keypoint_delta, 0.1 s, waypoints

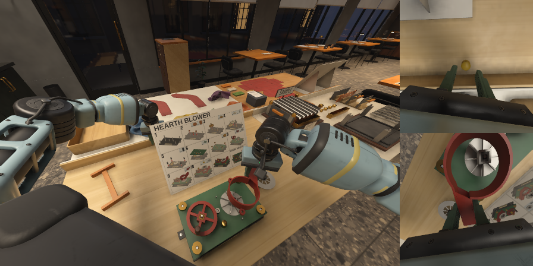R 191 435 268, 0 100 1, -98 -1 22, 28. L -233 512 524, 0 100 0, -98 0 -18, 40. Base. Camera 563, 0 65 76, 100 0 0

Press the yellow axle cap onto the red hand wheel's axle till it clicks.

R457500503474499513529500485 L500500500 B500500500
